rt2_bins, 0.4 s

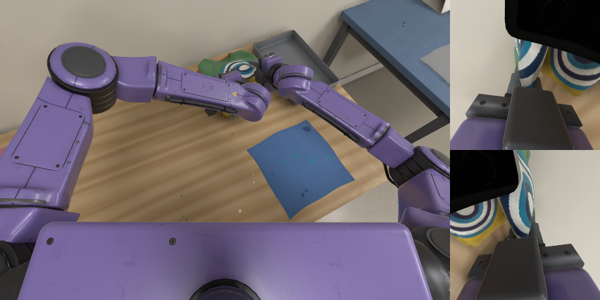R 646 -97 124, 78 38 -50, 45 22 87, 18. L 586 16 123, 78 39 -50, -44 -22 -87, 18. Base. Head 0 66. Camera 110 0 653, 41 0 -91, 0 -100 0

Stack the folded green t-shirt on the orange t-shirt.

0 116 123 111 128 128 128 220 116 122 112 128 128 128 221 128 128 128 128 128
